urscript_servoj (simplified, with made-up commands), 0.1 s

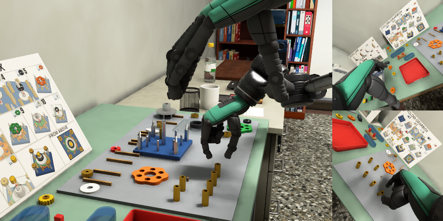R joints 66 48 -53 137 -138 92 -124, 457 -88 68, 0 0 -100, 97 25 0, 15, tips 15 26 124, 15 68 125, 6 43 74, -10 40 66, -22 39 59. L joints 116 82 -54 126 93 -100 43, 423 292 307, 0 0 -100, -100 0 0, 96, tips 15 12 123, 21 -106 124, 4 -106 125, -13 -107 122, -28 -104 102. Torso joints 132. Base. Camera 401 732 408, 21 -94 -28, -98 -22 1
right: servoj([1.1449, 0.8399, -0.9238, 2.3893, -2.4062, 1.6027, -2.1639])
right: rq_move(215)
right: set_thumb([0.015, 0.026, 0.124])
right: set_index([0.015, 0.068, 0.125])
right: set_middle([0.006, 0.043, 0.074])
right: set_ring([-0.010, 0.040, 0.066])
right: set_little([-0.022, 0.039, 0.059])
left: servoj([2.0286, 1.4348, -0.9357, 2.2058, 1.6199, -1.7416, 0.7557])
left: rq_move(0)
left: set_thumb([0.015, 0.012, 0.123])
left: set_index([0.021, -0.106, 0.124])
left: set_middle([0.004, -0.106, 0.125])
left: set_ring([-0.013, -0.107, 0.122])
left: set_little([-0.028, -0.104, 0.102])
set_torso([0.132])
set_base([0.000, 0.000, 0.0000])

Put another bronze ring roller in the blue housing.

right: servoj([1.1327, 0.8457, -0.9410, 2.3865, -2.4309, 1.5890, -2.1655])
right: set_middle([0.007, 0.043, 0.074])
right: set_ring([-0.010, 0.040, 0.065])
right: set_little([-0.021, 0.039, 0.059])
set_base([0.000, 0.000, -0.0004])
